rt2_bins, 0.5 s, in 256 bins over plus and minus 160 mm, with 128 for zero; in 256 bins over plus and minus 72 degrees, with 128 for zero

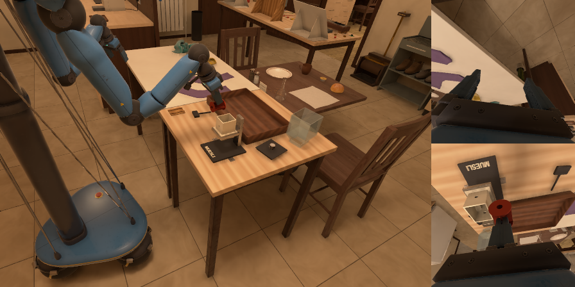R 535 -372 1024, 41 -9 -91, 23 97 0, 1. L 452 382 980, 38 17 -91, -41 91 0, 94. Base. Camera -124 -1047 1555, 55 56 -63, 75 -66 6

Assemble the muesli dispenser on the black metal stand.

0 127 84 132 128 128 128 254 128 128 128 128 128 128 0 128 128 128
